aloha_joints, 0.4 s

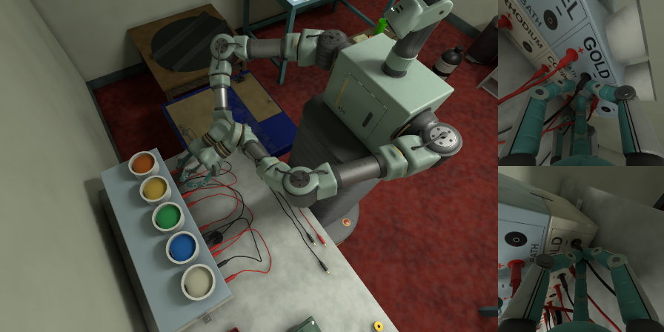R joints 79 46 -119 103 10 -60 -44, 637 -260 846, 87 6 -49, -49 13 -86, 2, tips 0 -7 144, 9 5 146, -9 5 146. L joints 78 -11 -101 74 49 -98 -51, 636 -157 937, 88 0 -48, 48 -1 88, 21, tips 0 18 146, 16 -10 147, -16 -10 146. Torso joints 367. Base. Camera 678 296 1788, -26 -40 -88, -86 51 2
[1.367, -0.197, -1.771, 1.295, 0.855, -1.719, -0.887, 0.15, 0.000, 0.018, 0.146, 0.016, -0.010, 0.147, -0.016, -0.010, 0.146, 1.382, 0.808, -2.078, 1.795, 0.179, -1.041, -0.764, 0.02, 0.000, -0.007, 0.144, 0.009, 0.005, 0.146, -0.009, 0.005, 0.146, 0.367, 0.000, 0.000, 0.000]

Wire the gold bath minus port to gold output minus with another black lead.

[1.368, -0.199, -1.772, 1.285, 0.854, -1.707, -0.894, 0.14, 0.000, 0.017, 0.147, 0.015, -0.009, 0.146, -0.015, -0.010, 0.146, 1.393, 0.776, -2.077, 1.718, 0.179, -0.979, -0.780, 0.00, 0.000, -0.006, 0.145, 0.004, 0.002, 0.143, -0.004, 0.002, 0.143, 0.367, 0.000, 0.000, -0.001]
